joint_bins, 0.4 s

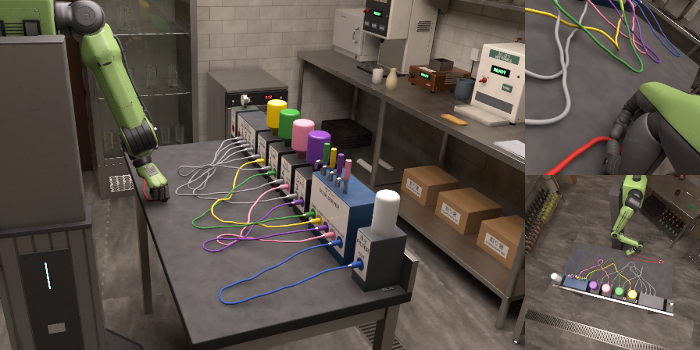R joints -27 19 99 -104 158, 132 -348 -2, 4 -6 -100, -89 -45 -1, 0, tips 18 38 107, 19 54 108, 6 44 65, -10 42 58. Torso joints 916. Base. Camera -1460 -202 845, 86 -28 -42, -29 -96 4

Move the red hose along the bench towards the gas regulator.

122 132 150 112 131 1 128 128 128 128 128 128 128 128 128 128 128 128 128 128 128 128
